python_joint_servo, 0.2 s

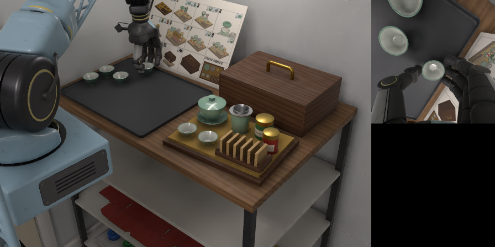R joints -31 68 12 63 -16 48 19, 757 524 51, 4 2 -100, 89 45 5, 53, tips 0 -38 176, 30 34 177, 0 38 178, -30 35 177. Torso joints 633. Base. Camera -198 -745 838, 56 62 -56, 73 -68 -3
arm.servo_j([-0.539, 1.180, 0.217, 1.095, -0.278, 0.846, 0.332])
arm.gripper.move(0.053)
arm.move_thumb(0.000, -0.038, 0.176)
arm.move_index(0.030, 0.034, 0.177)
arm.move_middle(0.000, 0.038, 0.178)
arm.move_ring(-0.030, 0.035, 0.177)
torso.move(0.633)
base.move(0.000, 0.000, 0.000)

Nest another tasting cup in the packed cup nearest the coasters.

arm.servo_j([-0.528, 1.116, 0.221, 1.143, -0.271, 0.862, 0.328])
arm.gripper.move(0.038)
arm.move_thumb(0.000, -0.034, 0.175)
arm.move_middle(0.000, 0.033, 0.177)
arm.move_ring(-0.030, 0.034, 0.177)
